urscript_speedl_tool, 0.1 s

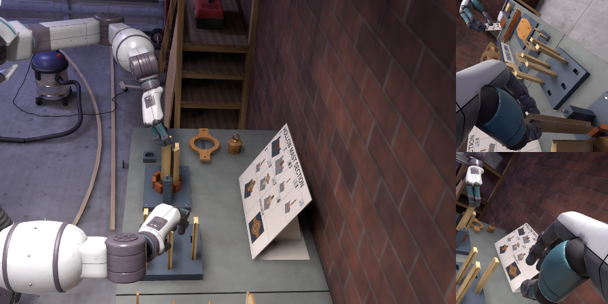R -63 929 917, 22 87 45, 39 -50 77, 26, tips 21 35 153, 30 81 155, 6 81 154. L -126 1005 1442, 44 90 2, -5 1 100, 7, tips 21 -42 153, 29 -71 154, 5 -69 155. Base. Camera 1273, 5 59 81, 100 -8 0

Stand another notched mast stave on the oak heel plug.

speedl(in_tool([0.000, 0.000, 0.000, 0.00, 0.00, 0.00]), a=5) # right
rq_move(199) # right
set_thumb([0.000, 0.000, 0.000]) # right
set_index([0.000, 0.000, 0.000]) # right
set_middle([0.000, 0.000, 0.000]) # right
speedl(in_tool([0.007, 0.049, 0.054, 0.10, -0.03, 0.19]), a=5) # left
rq_move(255) # left
set_thumb([0.000, 0.000, 0.000]) # left
set_index([0.000, 0.000, 0.000]) # left
set_middle([0.000, 0.000, 0.000]) # left
set_base([0.000, 0.000, 0.00])
